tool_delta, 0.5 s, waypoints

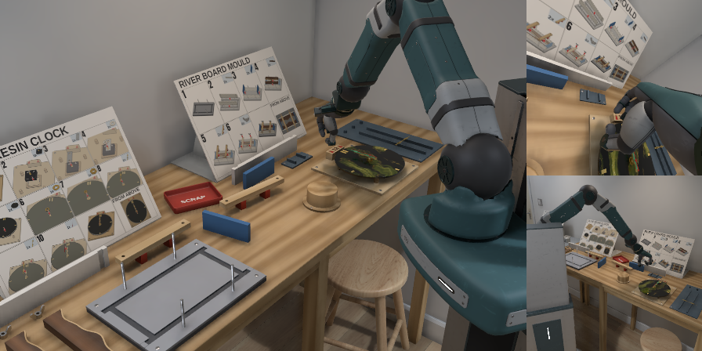R 171 718 1517, -2 100 5, -25 -5 97, 14, tips 17 26 106, 18 67 108, 6 44 75. Base. Camera 1682, 0 48 88, 100 0 0

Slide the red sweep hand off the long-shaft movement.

R365507517500498523501t500500500i500500500m500500500 B500500500
